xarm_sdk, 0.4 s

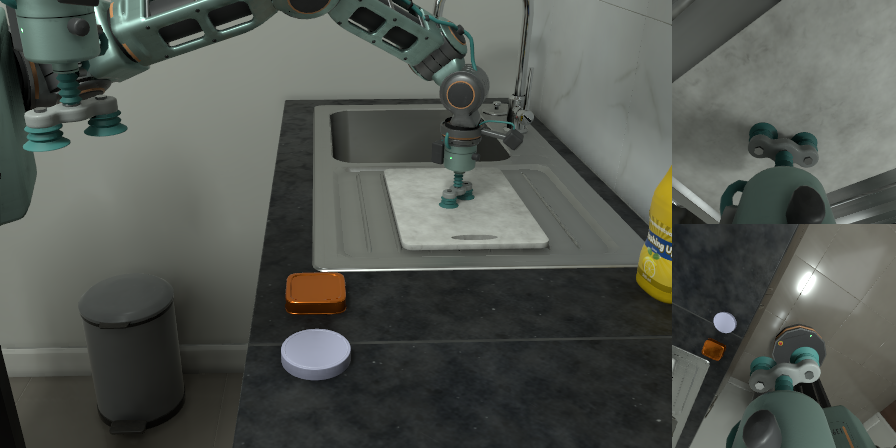R 533 23 1164, 0 0 -100, 0 -100 0, 40. L 432 712 868, 0 1 -100, 0 -100 -1, 0. Camera 1021 -206 1325, -62 66 -42, 73 69 0
right.set_servo_cartesian([532.8, 23.0, 1164.0, -179.9, 0.0, 0.0])
right.set_gripper_position(850)
left.set_servo_cartesian([431.6, 712.2, 868.0, -179.7, -0.2, 0.2])
left.set_gripper_position(0)

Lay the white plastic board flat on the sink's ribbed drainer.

right.set_servo_cartesian([533.2, 24.0, 1163.9, -180.0, 0.0, 0.0])
left.set_servo_cartesian([431.0, 711.6, 861.9, -179.7, -0.1, 0.2])
left.set_gripper_position(850)
